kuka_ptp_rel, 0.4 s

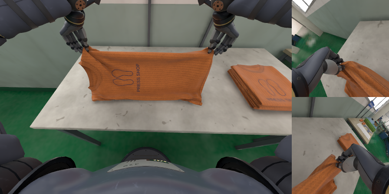R joints 122 43 -111 91 -102 103 -73, 580 -321 237, 0 0 -100, 38 -92 0, 1, tips 16 37 125, 21 52 126, 4 53 126, -13 47 122, -28 49 109. L joints 112 42 -98 90 70 -108 102, 594 301 237, 1 0 -100, -46 -89 0, 0, tips 16 -39 125, 22 -53 126, 4 -49 126, -13 -47 122, -28 -49 110. Torso joints 592. Base. Head 0 55. Camera 123 0 492, 57 0 -82, 0 -100 0

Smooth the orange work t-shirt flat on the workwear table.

R: PTP_REL {A1 -0.04, A2 -0.04, A3 -0.01, A4 -0.08, A5 -0.01, A6 -0.02, A7 -0.03}
R: GRIP(0.0)
L: PTP_REL {A1 -0.04, A2 -0.03, A3 0.01, A4 -0.08, A5 -0.02, A6 0.02, A7 -0.04}
